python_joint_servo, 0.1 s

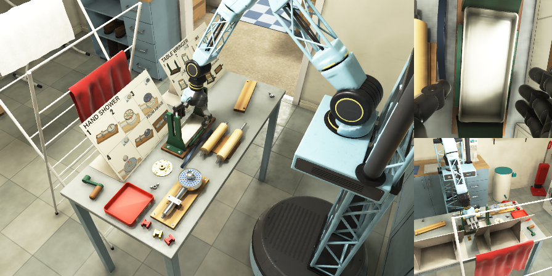R joints 8 46 10 110 8 23 -10, 690 45 70, 4 17 -98, 100 2 4, 108, tips 0 -63 176, 30 78 176, 0 68 178, -30 67 178. Torso joints 583. Camera 64 1009 1160, 34 -60 -73, -87 -49 0
arm.servo_j([0.136, 0.801, 0.166, 1.913, 0.146, 0.405, -0.181])
arm.gripper.move(0.108)
arm.move_thumb(0.000, -0.063, 0.176)
arm.move_index(0.030, 0.078, 0.176)
arm.move_middle(0.000, 0.068, 0.178)
arm.move_ring(-0.030, 0.067, 0.178)
torso.move(0.583)

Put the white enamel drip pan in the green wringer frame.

arm.servo_j([0.133, 0.791, 0.163, 1.912, 0.146, 0.420, -0.176])
arm.gripper.move(0.107)
arm.move_thumb(0.000, -0.065, 0.176)
arm.move_index(0.030, 0.064, 0.178)
arm.move_middle(0.000, 0.066, 0.178)
arm.move_ring(-0.030, 0.065, 0.178)
